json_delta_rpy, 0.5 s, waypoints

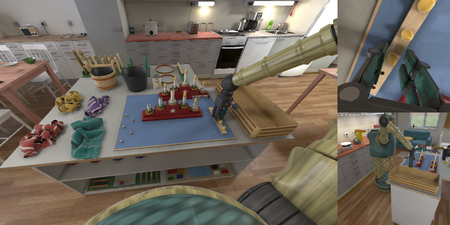R 537 -513 52, 0 0 -100, 2 100 0, 32. Base. Head -20 43. Camera 128 -30 593, 69 -25 -68, -34 -94 0

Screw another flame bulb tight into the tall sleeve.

{"arm": {"position": {"x": 0.5, "y": 0.3, "z": -6.6}, "rotation": {"roll": 0.0, "pitch": -0.1, "yaw": 0.0}}, "base": {"forward": -0.1, "left": 0.0, "turn_left": 0.0}}
